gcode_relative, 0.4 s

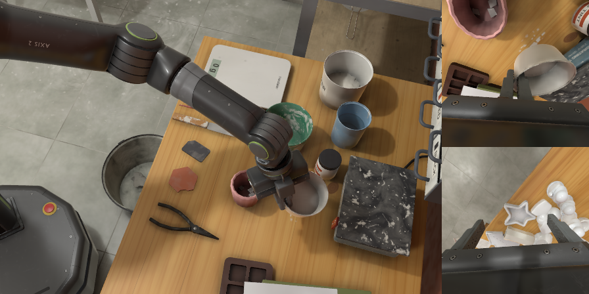R 608 110 200, 0 0 -100, 0 100 0, 110. L 467 701 106, 29 11 -95, 14 98 15, 6. Camera 744 390 1038, -43 24 -87, 48 88 1

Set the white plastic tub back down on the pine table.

T2 G91 G1 X12.3 Y3.0 Z-51.3 A-1.3 B-7.7 C6.4 S0.3
